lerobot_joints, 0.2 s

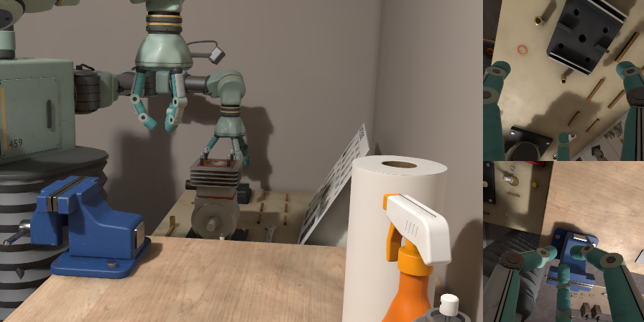R joints 123 18 -99 85 -98 116 -69, 481 -57 350, 0 0 -100, 11 -99 0, 22, tips 0 -19 146, 16 10 147, -16 10 146. L joints 89 105 -89 104 -125 109 40, 253 619 122, 0 0 -100, 22 98 0, 142, tips 0 82 147, 71 -41 146, -71 -41 146. Torso joints 293. Base. Camera 1046 -886 494, -44 88 -21, 89 45 3
{"right_j1.pos": 123.2, "right_j2.pos": 17.9, "right_j3.pos": -98.9, "right_j4.pos": 85.1, "right_j5.pos": -97.6, "right_j6.pos": 116.0, "right_j7.pos": -68.8, "right_grip.pos": 15, "right_thumb_x.pos": 0.0, "right_thumb_y.pos": -18.8, "right_thumb_z.pos": 146.4, "right_index_x.pos": 16.2, "right_index_y.pos": 9.6, "right_index_z.pos": 146.9, "right_middle_x.pos": -16.5, "right_middle_y.pos": 9.8, "right_middle_z.pos": 146.2, "left_j1.pos": 89.0, "left_j2.pos": 105.4, "left_j3.pos": -88.7, "left_j4.pos": 103.5, "left_j5.pos": -125.1, "left_j6.pos": 109.3, "left_j7.pos": 40.5, "left_grip.pos": 100, "left_thumb_x.pos": 0.0, "left_thumb_y.pos": 82.0, "left_thumb_z.pos": 146.6, "left_index_x.pos": 71.4, "left_index_y.pos": -41.0, "left_index_z.pos": 146.4, "left_middle_x.pos": -71.2, "left_middle_y.pos": -41.2, "left_middle_z.pos": 146.4, "t1.pos": 292.8, "forward.pos": 0.0, "left.pos": 0.0, "turn_left.pos": 0.0}

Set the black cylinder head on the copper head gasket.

{"right_j1.pos": 123.3, "right_j2.pos": 17.9, "right_j3.pos": -98.9, "right_j4.pos": 85.0, "right_j5.pos": -97.6, "right_j6.pos": 116.1, "right_j7.pos": -68.9, "right_grip.pos": 16, "right_thumb_x.pos": 0.0, "right_thumb_y.pos": -18.9, "right_thumb_z.pos": 146.4, "right_index_x.pos": 15.7, "right_index_y.pos": 9.6, "right_index_z.pos": 147.0, "right_middle_x.pos": -16.6, "right_middle_y.pos": 9.9, "right_middle_z.pos": 146.2, "left_j1.pos": 90.3, "left_j2.pos": 105.8, "left_j3.pos": -93.4, "left_j4.pos": 95.0, "left_j5.pos": -123.4, "left_j6.pos": 104.6, "left_j7.pos": 48.3, "left_grip.pos": 100, "left_thumb_x.pos": 0.0, "left_thumb_y.pos": 81.7, "left_thumb_z.pos": 146.1, "left_index_x.pos": 71.4, "left_index_y.pos": -40.9, "left_index_z.pos": 146.5, "left_middle_x.pos": -71.4, "left_middle_y.pos": -40.7, "left_middle_z.pos": 146.2, "t1.pos": 292.0, "forward.pos": 0.1, "left.pos": 0.0, "turn_left.pos": 0.0}
